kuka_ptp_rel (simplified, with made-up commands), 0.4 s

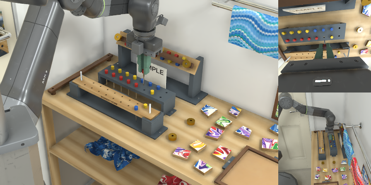R joints 53 53 56 0 70 12, 393 -549 145, 0 0 -100, -90 -43 0, 11. Torso joints 394. Camera -747 37 944, 73 -37 -57, -44 -90 1

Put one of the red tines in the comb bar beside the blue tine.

PTP_REL {A1 1.39, A2 -7.40, A3 13.45, A4 0.01, A5 -6.04, A6 -1.40}
GRIP(0.0)
